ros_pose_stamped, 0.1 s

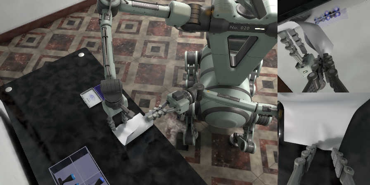R 470 -469 21, -3 -2 -100, 72 -70 -1, 44. L 472 -336 101, 68 -72 12, 71 69 15, 1. Camera 1012 -236 920, -61 -15 -77, -18 98 -6
right_pose: {position: {x: 0.4700, y: -0.4693, z: 0.0206}, orientation: {x: 0.921, y: 0.390, z: -0.018, w: 0.004}}
right_gripper: {position: 0.0438}
left_pose: {position: {x: 0.4722, y: -0.3362, z: 0.1010}, orientation: {x: 0.305, y: 0.587, z: -0.245, w: 0.708}}
left_gripper: {position: 0.0012}

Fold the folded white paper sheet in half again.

right_pose: {position: {x: 0.4701, y: -0.4705, z: 0.0166}, orientation: {x: 0.922, y: 0.387, z: -0.018, w: 0.006}}
right_gripper: {position: 0.0440}
left_pose: {position: {x: 0.4544, y: -0.3566, z: 0.0860}, orientation: {x: 0.435, y: 0.537, z: -0.157, w: 0.705}}
left_gripper: {position: 0.0000}
